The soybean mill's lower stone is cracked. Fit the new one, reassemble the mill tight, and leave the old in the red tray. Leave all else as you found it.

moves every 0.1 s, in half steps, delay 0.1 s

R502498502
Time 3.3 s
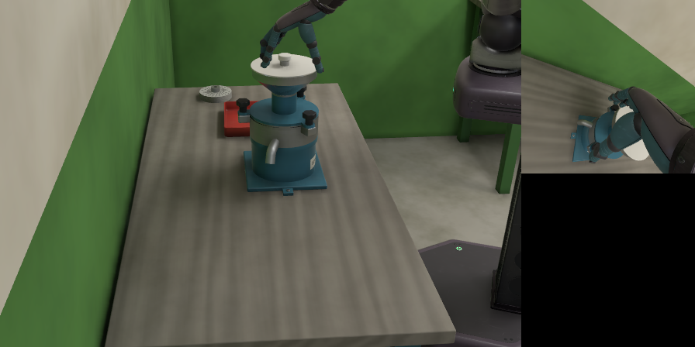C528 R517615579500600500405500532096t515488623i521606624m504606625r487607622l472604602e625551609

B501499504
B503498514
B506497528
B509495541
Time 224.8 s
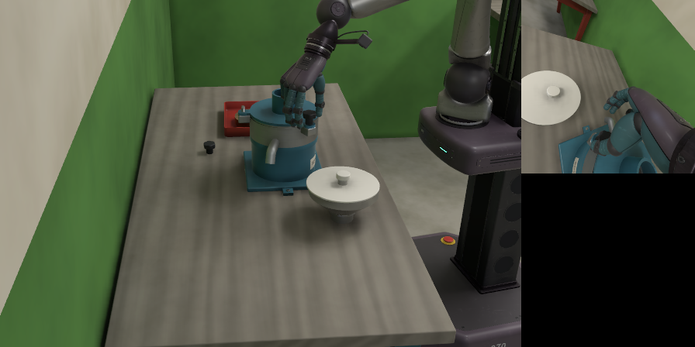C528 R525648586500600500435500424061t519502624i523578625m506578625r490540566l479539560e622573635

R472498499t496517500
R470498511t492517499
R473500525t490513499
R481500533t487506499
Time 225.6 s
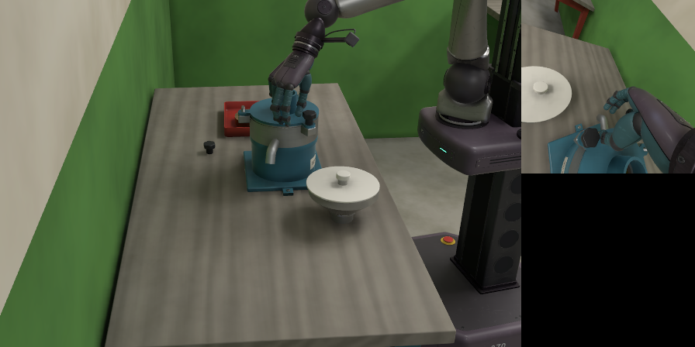C528 R519648590500600500435500424041t510522623i523578625m506578625r490540566l479539560e618574633

R530498533t504495501
R553498518t505497501
R562496503
R548496496
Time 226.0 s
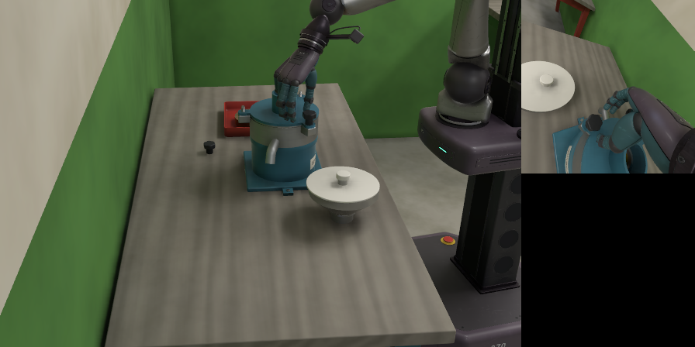C528 R524648595500600500435500424047t514516624i523578625m506578625r490540566l479539560e620572637

hold
hold
hold
hold
Rt501495500i500505500m500504500
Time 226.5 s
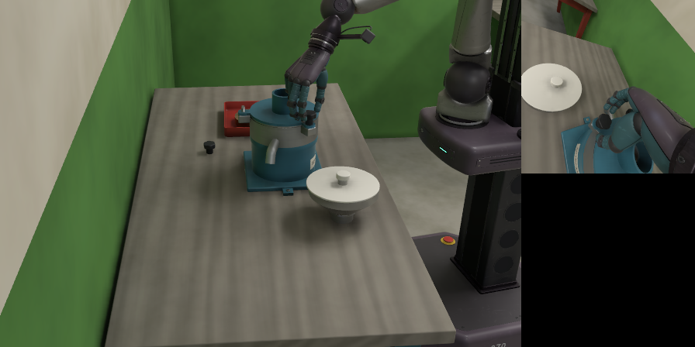C528 R528648594500600500435500424048t514516624i523578625m506578625r490540566l479539560e625571641

R502496502
hold
R502492502
R500474504
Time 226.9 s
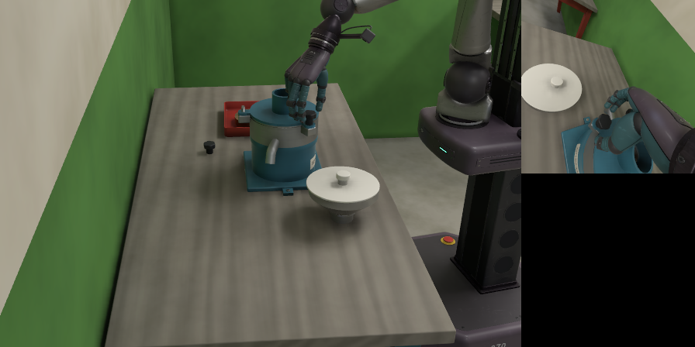C528 R528647594500600500435500424056t515511624i523582625m506582625r490540566l479539560e625571641

R496454506
R481434519
R462428534
R435442557500498500500e459514476
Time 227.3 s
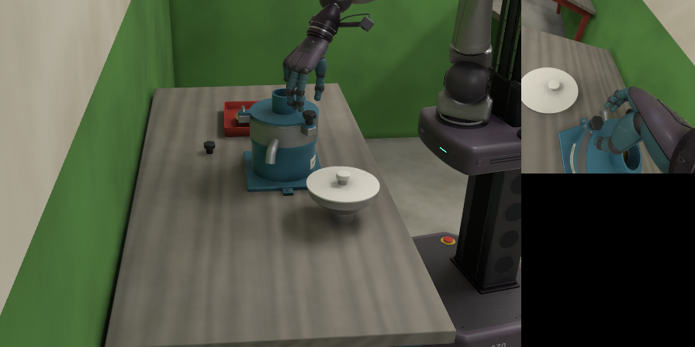C528 R526640595500600500435500424057t515511624i523582625m506582625r490540566l479539560e625570642

R417462570e436522467
R406488578e418528466
R404504583e407532476
R404520583500498500500e401536485
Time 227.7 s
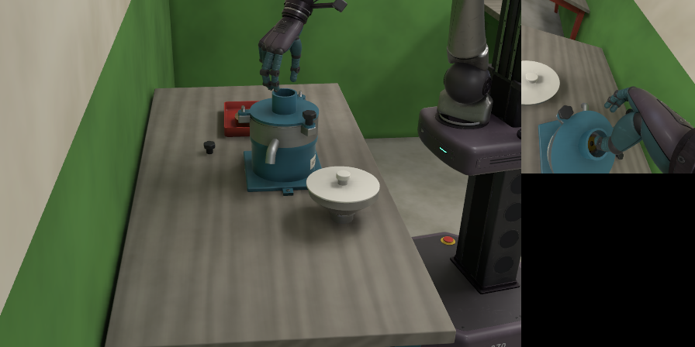C528 R512634606500600500436500423057t515511624i523582625m506582625r490540566l479539560e616573637

R406532582e398542495
R408542578e398546503
R410550578e398552511
R413558574498498500500e401556519
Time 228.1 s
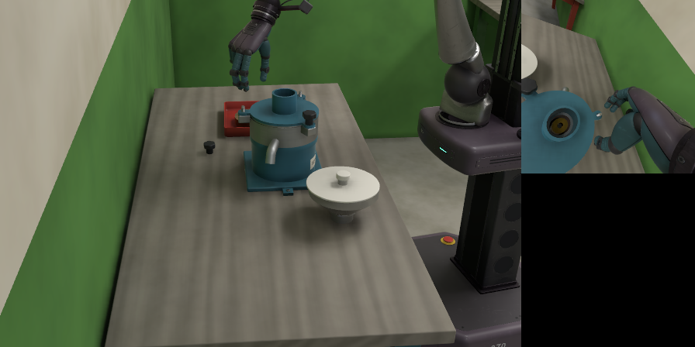C528 R495639620501600501437501423057t515511624i523582625m506582625r490540566l479539560e599580635

R415566572
R421576566
R427584561500498502500
R434594555
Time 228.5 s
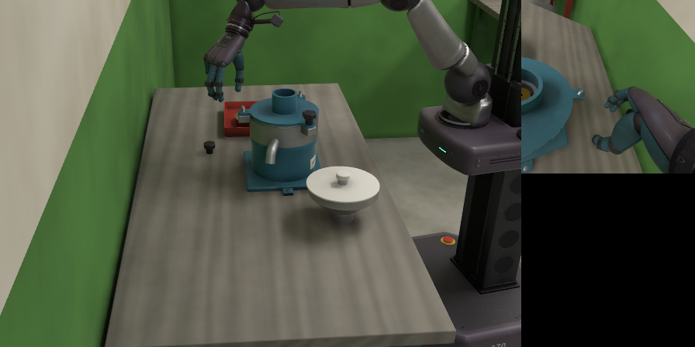C528 R479651631501600500438501422057t515511624i523582625m506582625r490540566l479539560e582590638

R442600551500498502500
R456608540e439564521
R467608532
R481598519
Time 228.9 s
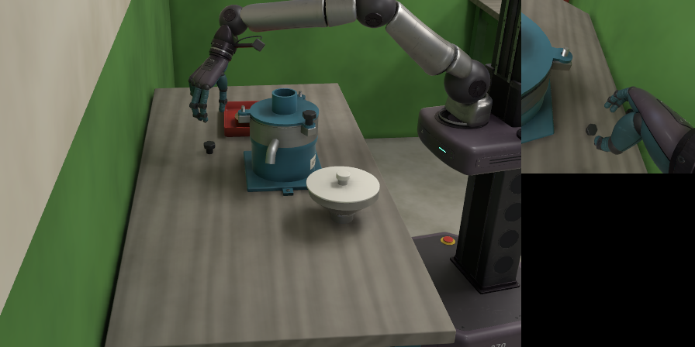C528 R469669639501600500439500421057t515511624i523582625m506582625r490540566l479539560e569601643

R490580510
R496548504
R500522500
hold
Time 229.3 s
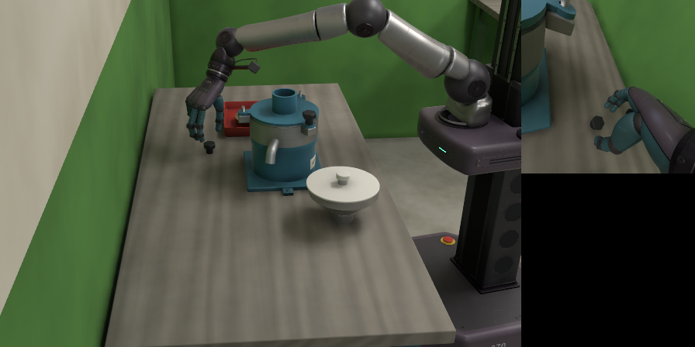C528 R467682641500600500439500421057t515511624i523582625m506582625r490540566l479539560e564608644

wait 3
R502498502
R502506502t500506500i500495500m500495500
R502520500
R502532498t500506500i500495500m500495500
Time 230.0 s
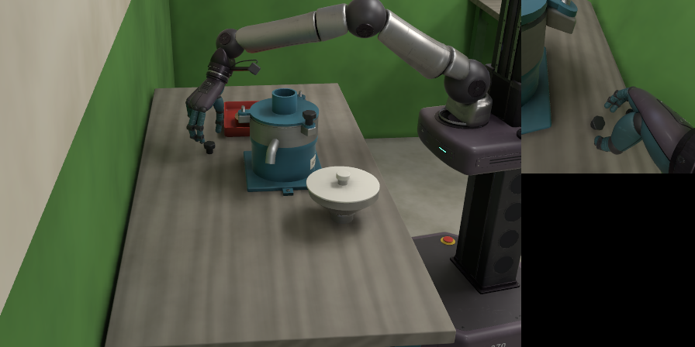C528 R467683641500600500438500421054t515512624i523581625m506581625r490540566l479539560e564608644

R502534498t500504500i500496500m500495500
R502528498t500504500i500496500m500495500
Rt500503500i500496500m500495500
Rt500504500i500496500m500495500
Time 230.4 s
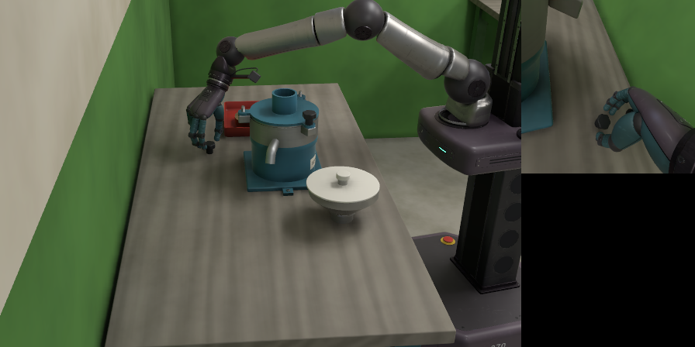C528 R467688640500600500438500421041t515519624i523575625m506574625r490540566l479539560e563610644

Rt499504500i500496500m500495500
Rt499504500i500496500m500495500
Rt500504500i500496500m500495500
Rt500504500i500496500m500495500
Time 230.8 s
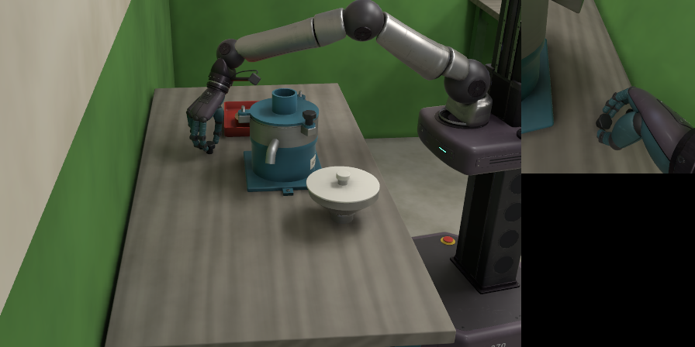C528 R467689640500600500438500421031t515523624i523570625m506568625r490540566l479539560e563610644

Rt500499500i500497500m501500500
Rt500499500i500496501m500501500
hold
Rt500502500i500500499m500499500
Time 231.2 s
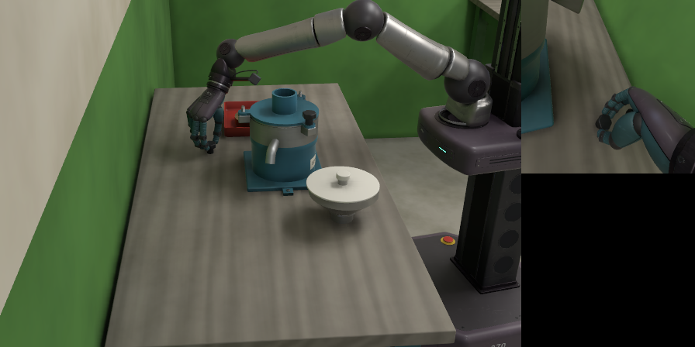C528 R467689640500600500438500421028t515523625i524566625m507566626r490540566l479539560e563610644

Rt501511498i500498498m500495498r500500499l500500499
Rt501515497i499496499m500493498r500500497l501500497
Rt501511497i499495499m500495498
Rt501512497i499493498m500494498r500500497l501500497
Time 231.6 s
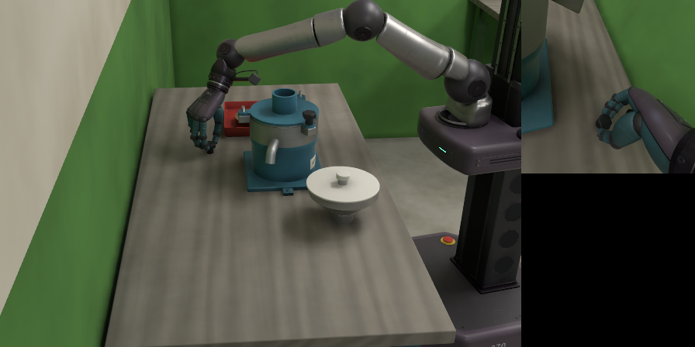C528 R467689640500600500438500421025t515526624i524566625m506565625r490540565l479539559e563610644

Rt501514496i499492497m499492497r500500497l501500497
Ri499493498m499493497
R502498500r500500497l500500498
Ri499493498l500500498
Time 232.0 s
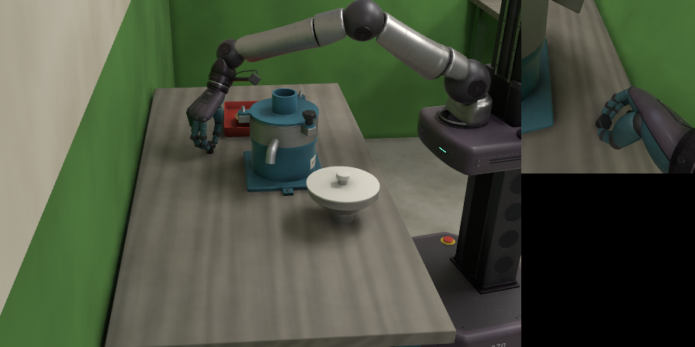C528 R467689640500600500438500421024t515526624i524565625m506565625r490540561l479539555e563610644

hold
Ri499492498r500501498l500501498
hold
hold
R502478500500498500500t501516496m500493498r500501499l500501499
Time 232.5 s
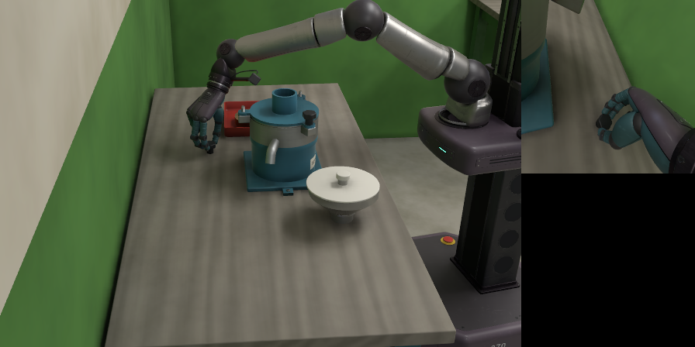C528 R467689640500600500438500421024t515526624i524565625m506565625r490540557l479540552e563610644

R504456498500496500500i499492498e506492496
R511426487500490500500m500492497r500502499l500501499e514480495
R521408475500484500500t501517496i499491498l500501499e520472493
R530394465500476500500e526464495
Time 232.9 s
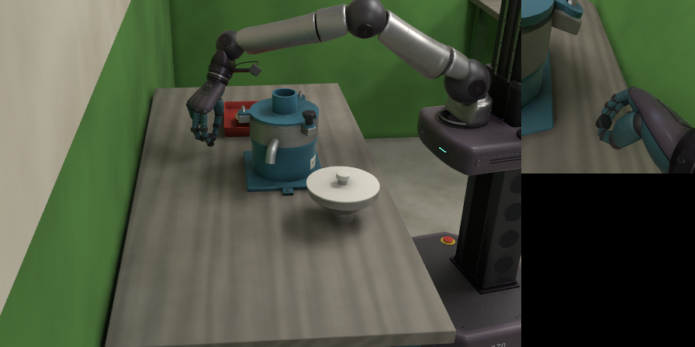C528 R468681639500600500441500419024t515526624i524565625m506565625r490542556l478541551e564608644

R538390456500470500500t501517495r499501499e526464495
R544390448500466500500e526468495
R547392444500464500500t502518495i498491497e526470495
R551396440500462498500t502519495i498490497m500491497e524476493
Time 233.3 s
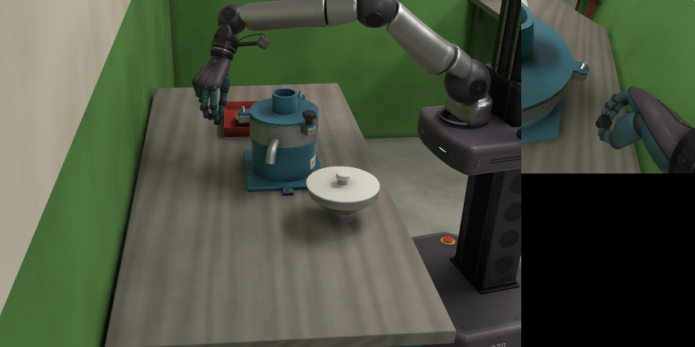C528 R475663631500600500457500410024t514526624i524565625m506565625r490543555l478542550e569601643

R551400438500464498500t502520494m500490496
R553406435498466500500
R553416437498470500500
R547438444500476500500
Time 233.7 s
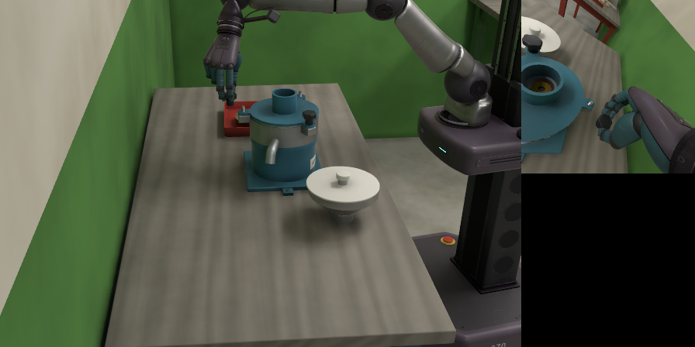C528 R484646620500600500477500403024t514526624i523565625m506565625r490543555l478542550e574597641

R540464452500482498500
R528496467
R515518485500494500500
R508520496
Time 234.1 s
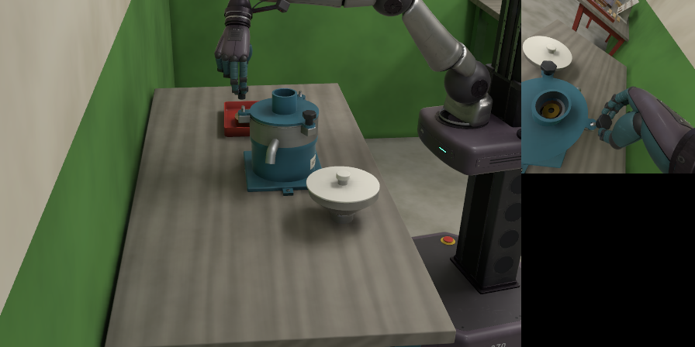C528 R490640613500600500487500401024t514526624i523565625m506565625r490543555l478542550e578593639

hold
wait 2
R502500502
R502502502
R502506500
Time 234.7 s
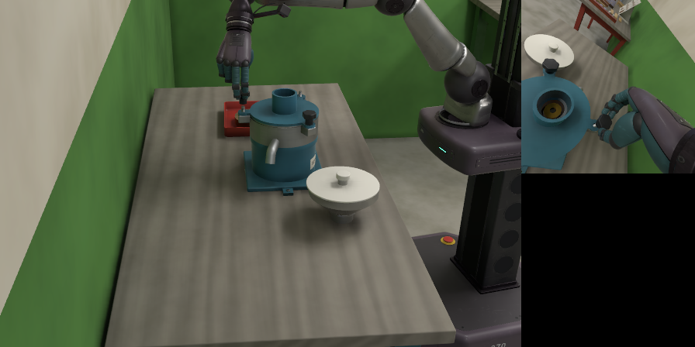C528 R491643612500600500488500401024t514526624i523565625m506565625r490543555l478542550e578593639

R502510500
R502514502
R502514502
R502514502
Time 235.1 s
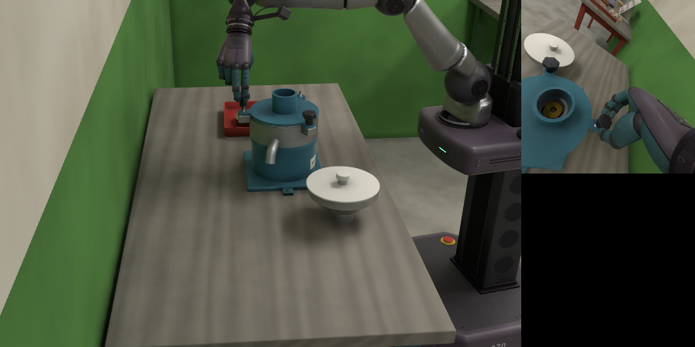C528 R491644612500600500488500401024t514526624i523565625m506565625r490543555l478542550e578593639

R502512502500506500500
R502510502500536500500e529480481
R502504500500570500500e561462467
R502502500500594500500
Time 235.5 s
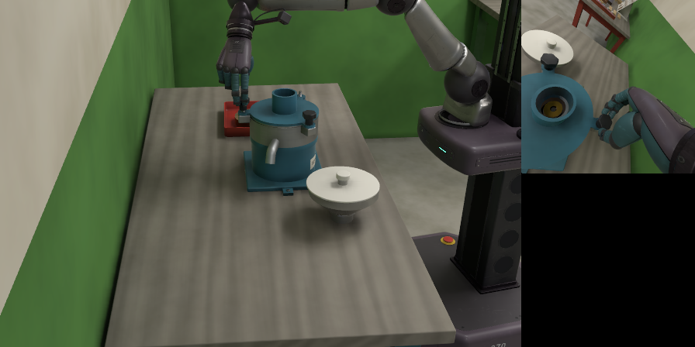C528 R490647612500600500482500402024t514526624i523565625m506565625r490543555l478542550e580592638

R502502500500604500500t504520494
R502502502500606500500e586468444
R502502502500602502500
R504502502500572502500
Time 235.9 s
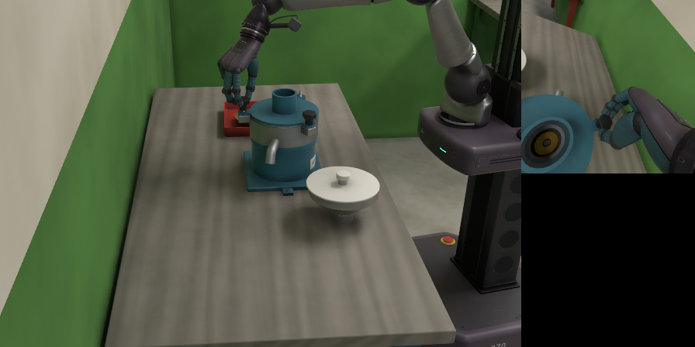C528 R490647612501600500431501428024t513526624i523564625m506564625r490543555l478542550e594585631

R504500500500538502500
hold
R502502500500504500500t506520495i499490497
hold
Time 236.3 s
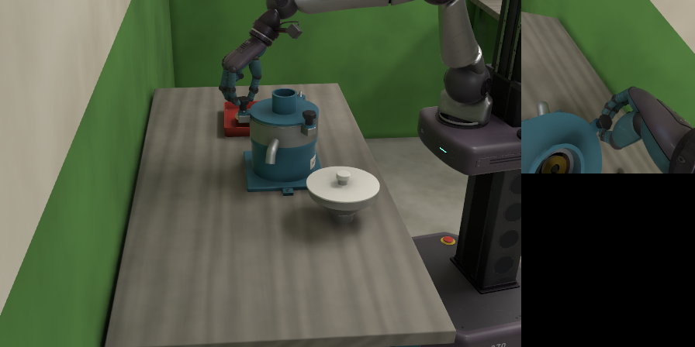C528 R490647612500600500412500453023t513526624i523564625m506565625r490543555l478542550e601583625

hold
R485502481t502510498i499495499m500495499
R470500465t499500500i499500500m500500501
R464502458t500499499i500503500m500503500
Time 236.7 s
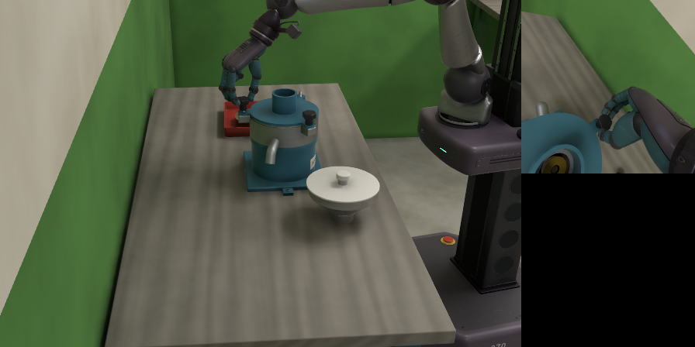C528 R490647612500600500412500453024t514524624i524563625m506563625r490543555l478542550e600584625

R466502462t502504499i500507500m500507500
R469504475t503506499i500513500m500513500r500499502l500499501
R469502489t502512499i500512500m500512500r500498506l501498505
R470502507t498513499r500499504l501499504
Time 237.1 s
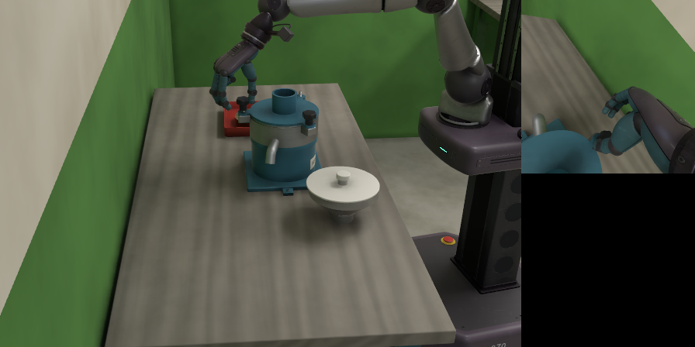C528 R485647605501600500412501453049t517506624i523570625m506570625r490543556l478541551e596588622

R473500521t496512499m500503500r501497504l501498504
R481498531t493508499r500498504l500499504
R490498537t491503500
R504500534t490497501r500500502l500501503e498498506
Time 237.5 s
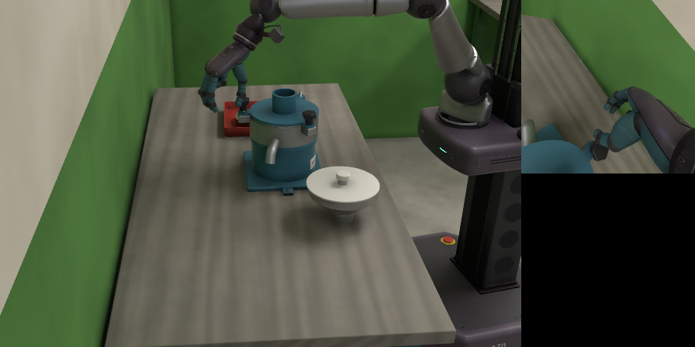C528 R481647606500600500411500453041t521522623i523578625m506578625r490539562l478539556e592590622

R513500531t492492501r500501502l501500502
R523502523t494488501
R529502513t497485502
R530502499t501483502
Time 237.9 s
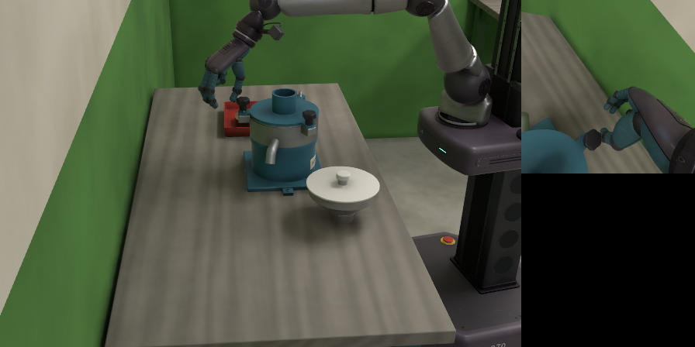C528 R481647611500600500412500453036t510527622i523578625m506578625r490540565l479539560e592589623

R528500489t505485501r500500501
R521500477t509489501
R513500471t511494501
R501500470t511500501
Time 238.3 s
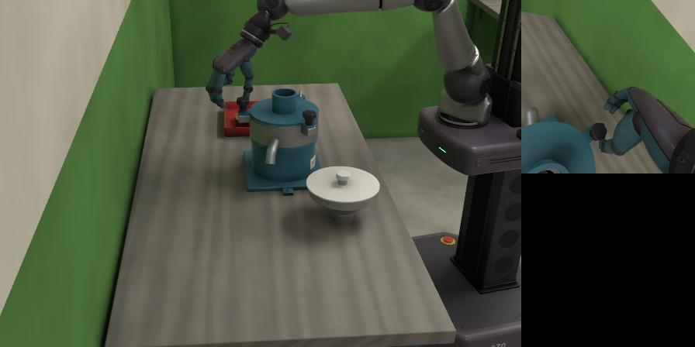C528 R485647610500600500412500453056t507507623i523578625m506578625r490540566l479539560e596587624

R491500472t510506501
R481500483t507510501
R476500493t503512500
R474498507t499512500
